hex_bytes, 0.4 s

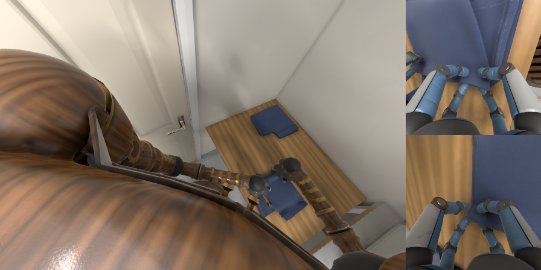R 551 945 184, 37 93 6, -88 33 34, 37, tips 0 -29 176, 24 0 175, 0 27 176, -26 0 176. L 356 944 96, 37 93 6, -30 18 -94, 36, tips 0 27 176, 28 0 177, 0 -29 177, -28 -1 177. Base. Camera 971, 0 90 45, 100 0 0

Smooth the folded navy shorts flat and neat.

8307FE8037FD8127F9F1380084A7EA7B68027DA7FB7B27DB8577FE7D68028397FD800800800FFF8007137866E27FF74F80191D75191C806751800800800
